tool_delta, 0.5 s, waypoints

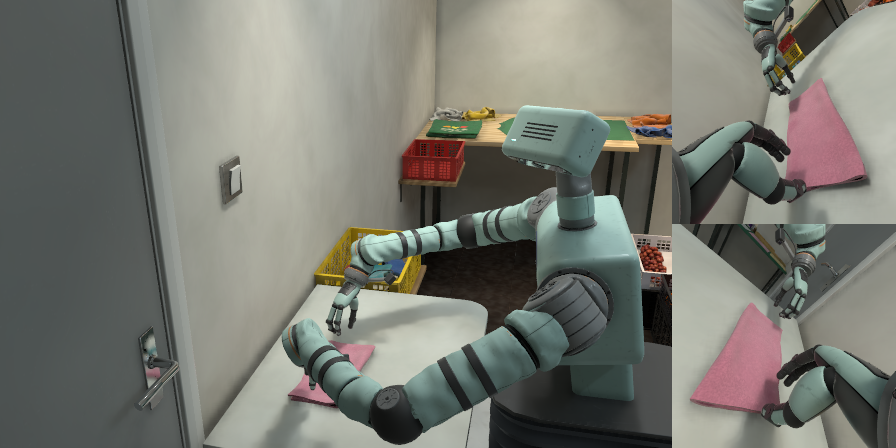R -9 825 1415, -6 99 -8, -68 -10 -72, 35, tips 13 15 104, 18 63 106, 3 63 105. L -82 825 1202, 0 99 11, 10 11 -99, 35, tips 13 -16 104, 17 -63 105, 4 -64 105. Base. Camera 997, -1 36 93, 100 3 0

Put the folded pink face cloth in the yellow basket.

R511494530495505453501t500500500i500500500m500500500 L510503530504506550501t500501500i500500500m500500500
